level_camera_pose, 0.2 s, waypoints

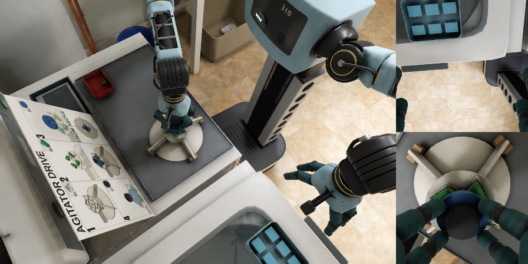R -35 749 394, 0 100 -1, -97 0 24, 31, tips 19 -24 131, 19 24 130, -19 23 131, -19 -22 131. L 272 583 128, 0 100 0, -51 0 86, 112, tips 19 66 131, 19 -66 131, -19 -66 131, -19 66 131. Base. Camera 882, 4 90 43, 100 -4 0
R491687349500600499403500524031t500500500i500500500m500500500r500500500 L568646282500600500449500586112t500500500i500500500m500500500r500500500 B500500500

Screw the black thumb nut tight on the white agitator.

R491687349500600500408500461028t500501500i500499500m500499500r500499500
